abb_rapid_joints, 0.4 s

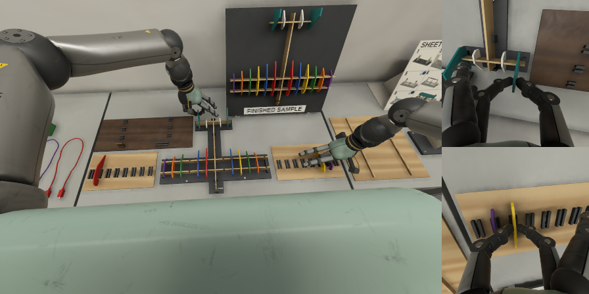R joints 88 86 -117 111 -60 -3 22, 352 -446 33, -1 15 -99, 0 99 15, 2, tips 0 -11 145, 23 102 129, 0 8 147, -23 102 129. L joints 89 19 -108 77 -65 8 59, 589 70 85, -1 -14 -99, 1 99 -14, 2, tips 0 9 144, 23 -84 143, 0 -10 146, -23 -78 145. Torso joints 743. Base. Camera 117 -6 683, 45 -3 -90, -6 -100 0
T_ROB_R: MoveAbsJ [87.9,86.4,-117.2,111.2,-59.5,-2.5,22.0], vmax, fine, tool0;
T_ROB_R: g_MoveTo 1.9;
T_ROB_R: Set_thumb [0.0,-11.3,144.8];
T_ROB_R: Set_index [23.0,102.3,129.3];
T_ROB_R: Set_middle [0.0,8.2,146.7];
T_ROB_R: Set_ring [-23.0,102.5,129.2];
T_ROB_L: MoveAbsJ [89.4,18.9,-107.8,76.9,-65.3,7.8,58.9], vmax, fine, tool0;
T_ROB_L: g_MoveTo 1.7;
T_ROB_L: Set_thumb [0.0,9.3,144.2];
T_ROB_L: Set_index [23.0,-83.6,143.2];
T_ROB_L: Set_middle [0.0,-10.1,146.3];
T_ROB_L: Set_ring [-23.0,-78.0,145.0];
Set_torso [742.8];
Set_base [0.0,0.0,0.0];

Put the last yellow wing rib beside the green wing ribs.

T_ROB_R: MoveAbsJ [88.5,86.8,-116.8,111.8,-60.5,-2.5,22.3], vmax, fine, tool0;
T_ROB_R: g_MoveTo 0.0;
T_ROB_R: Set_thumb [0.0,6.3,135.5];
T_ROB_R: Set_index [23.0,96.2,134.3];
T_ROB_R: Set_middle [0.0,-19.2,130.1];
T_ROB_R: Set_ring [-23.0,96.5,134.2];
T_ROB_L: MoveAbsJ [90.2,19.1,-108.0,77.5,-65.4,8.3,59.3], vmax, fine, tool0;
T_ROB_L: g_MoveTo 11.2;
T_ROB_L: Set_thumb [0.0,14.8,144.3];
T_ROB_L: Set_index [23.0,-88.5,140.6];
T_ROB_L: Set_middle [0.0,-13.5,146.1];
T_ROB_L: Set_ring [-23.0,-83.5,142.0];
